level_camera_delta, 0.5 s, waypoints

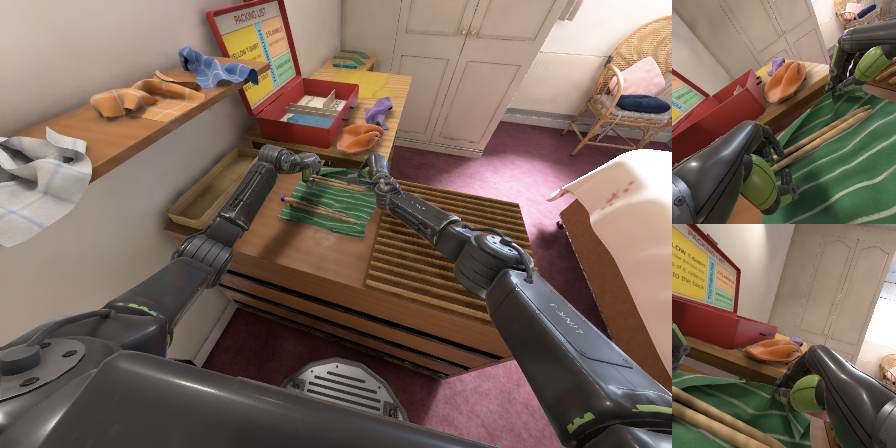R 95 480 648, -29 70 65, 24 -60 76, 0, tips 14 42 125, 21 51 126, 4 49 126, -12 47 122, -27 49 109. L -71 501 620, 20 97 16, -33 22 -92, 9, tips 18 -29 106, 18 -64 108, 6 -43 74, -10 -40 66, -21 -39 59. Base. Head 12 50. Camera 1233, 0 77 64, 100 0 0

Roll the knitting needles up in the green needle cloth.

R500500500t503519492i500489495m501494497r500500500l500500500 L439498454489496510501t500500500i500499500m500500500r500500500l500500500 B500500500 E499500
